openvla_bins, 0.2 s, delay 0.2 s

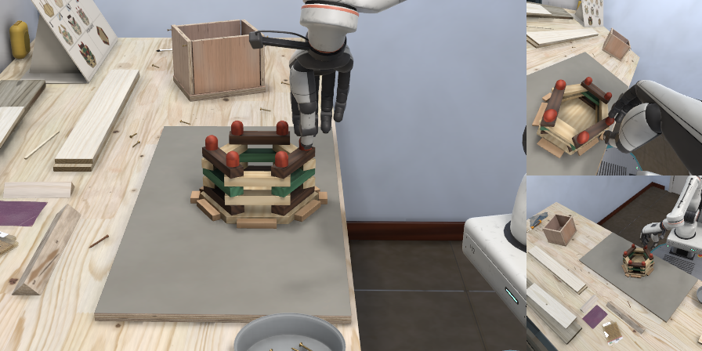R 75 -78 1551, 0 90 43, -4 -43 90, 32, tips 21 40 177, 30 93 178, 6 93 178, -18 94 173, -39 97 155. Base. Camera 736, -1 -91 -42

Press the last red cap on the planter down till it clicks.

127 119 124 128 128 128 60 128 128 128 127 127 128 128 129 128 128 128 128 128 128 128 128 128 128
